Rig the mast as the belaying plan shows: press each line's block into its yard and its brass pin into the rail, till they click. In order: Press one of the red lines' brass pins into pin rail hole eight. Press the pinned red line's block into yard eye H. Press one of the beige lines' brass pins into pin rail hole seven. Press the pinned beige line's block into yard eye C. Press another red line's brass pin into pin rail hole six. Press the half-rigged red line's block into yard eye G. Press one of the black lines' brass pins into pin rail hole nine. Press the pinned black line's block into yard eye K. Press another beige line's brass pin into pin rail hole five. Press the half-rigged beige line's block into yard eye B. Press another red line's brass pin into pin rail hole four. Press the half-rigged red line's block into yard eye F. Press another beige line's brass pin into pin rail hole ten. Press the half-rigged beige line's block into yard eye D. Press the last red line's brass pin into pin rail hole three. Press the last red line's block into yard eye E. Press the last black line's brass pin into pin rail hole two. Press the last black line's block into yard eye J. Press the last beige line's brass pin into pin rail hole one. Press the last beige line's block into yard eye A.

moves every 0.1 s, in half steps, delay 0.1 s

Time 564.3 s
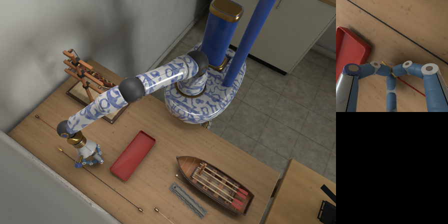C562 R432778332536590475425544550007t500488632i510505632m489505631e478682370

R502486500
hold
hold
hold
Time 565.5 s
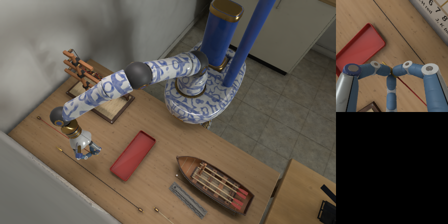C562 R430748332527593475405530512007t500488632i510505631m489505631e485661374

R496388502488452525500
R496390502490452525500
R494388504490452525500e529454518
R494390502492452525500
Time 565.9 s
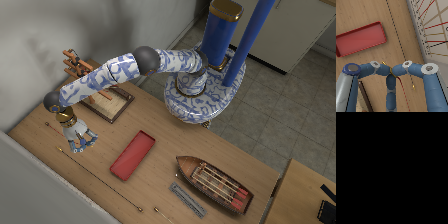C562 R429725333518595474404512475007t500488632i510505631m489505631e492649379

R494390502492452525500
R494390504494452524500
R494388504496452526500
R496390502496452526500
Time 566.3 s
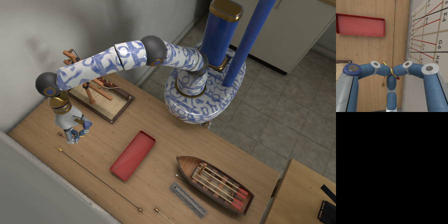C562 R428701334509596475418493443007t500488632i510505631m489505631e496642383

R496390502496452524500
R496394504498452524500
R499398508500450526500m508499495
R511408511502450526500
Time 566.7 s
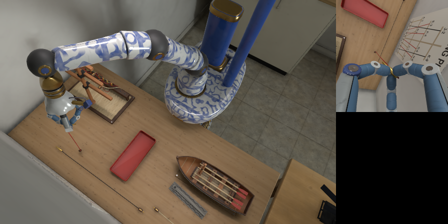C562 R427679334500597475446479419007t500488632i510505631m489505631e497640386

R529430520502452524500
R548452531502452524500m507499496
R569478544504454524500
R584496553506454524500
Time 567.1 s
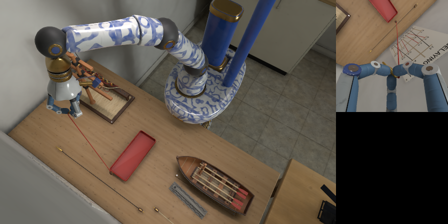C562 R436668341492596474482473405007t500488632i510505631m489505631e510628394

R584504551507458522500m508499495
R573506543507464520500
R552506531505474514500
R533504520505484508500
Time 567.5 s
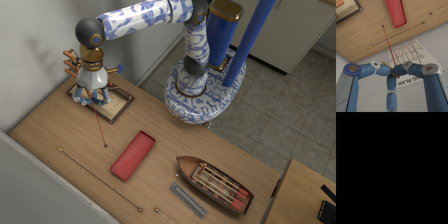C562 R451669350484595475511476404007t500488632i510505631m490505631e529619409

R515502511502492502500
R504500502
hold
R500500500502500500500
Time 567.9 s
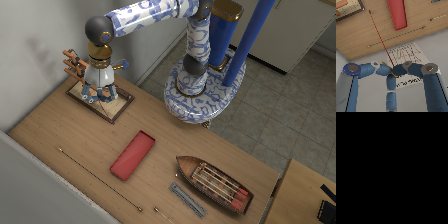C562 R452669351484595475515477404007t500488632i510505631m490505631e531619411

R500500500
hold
hold
hold
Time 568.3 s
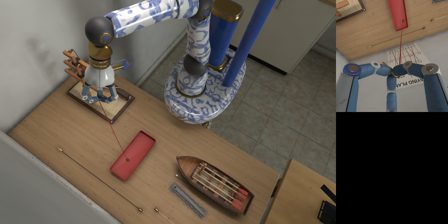C562 R452669351484596475515478404007t500488632i510505631m490505631e530619411

hold
Rt500499501 B499500500
B494502500
B484505500
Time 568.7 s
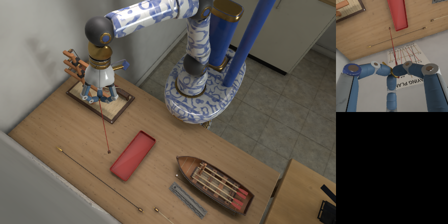C562 R453669351484596476515478404008t500488632i510505631m490505631e531619411

B473509500
B463512500
B455514501
B449515501
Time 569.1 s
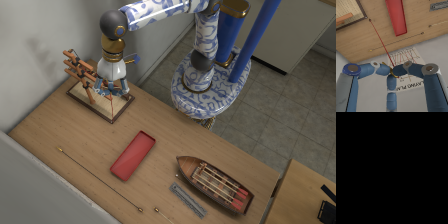C562 R465669361484596476515478404008t500487632i510505631m490505631e543619420

B445517500
B444518500
B444518501
B447517501
